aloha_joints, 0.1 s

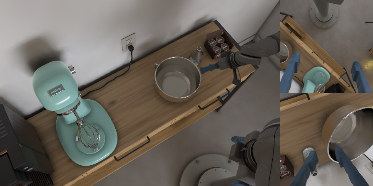R joints 97 92 -107 139 -145 79 -104, 423 -397 187, 48 -4 -87, 62 72 31, 44. L joints 143 30 -87 96 -94 142 -158, 325 102 606, 0 0 -100, 0 100 0, 124. Camera 513 258 1255, 14 -36 -92, -93 -38 1
[2.493, 0.518, -1.522, 1.680, -1.643, 2.483, -2.756, 1.00, 1.695, 1.613, -1.862, 2.431, -2.523, 1.385, -1.819, 0.35]

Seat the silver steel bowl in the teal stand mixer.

[2.493, 0.517, -1.523, 1.679, -1.643, 2.483, -2.756, 1.00, 1.667, 1.586, -1.884, 2.398, -2.544, 1.340, -1.786, 0.35]
